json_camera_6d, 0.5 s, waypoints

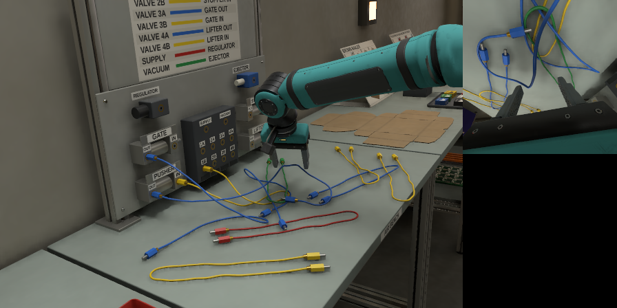R 155 23 1151, 23 70 68, -93 -4 36, 70. Camera 472, -7 -95 -31
{"arm": {"position": [0.155, 0.023, 1.151], "rotation": [-0.275, 0.715, -0.643, -0.934, -0.039, 0.356], "gripper": 0.070}}

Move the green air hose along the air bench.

{"arm": {"position": [0.130, 0.022, 1.272], "rotation": [-0.071, 0.711, -0.699, -0.991, 0.028, 0.128], "gripper": 0.070}}
